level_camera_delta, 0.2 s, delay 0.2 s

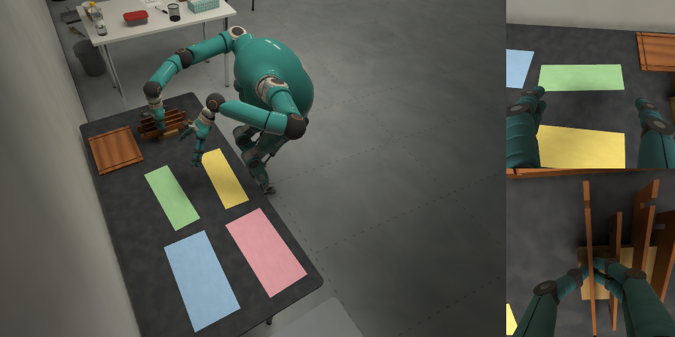R -399 1089 1101, 0 100 -1, -49 1 87, 0, tips 0 -8 144, 12 9 146, -12 9 146. L -222 942 837, -50 82 -29, -49 0 87, 126, tips 0 75 145, 12 -74 147, -12 -74 147. Base. Camera 1136, 3 78 62, 100 -4 0

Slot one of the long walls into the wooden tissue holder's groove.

R495451497t500527483i500478488m500478488 L500500500
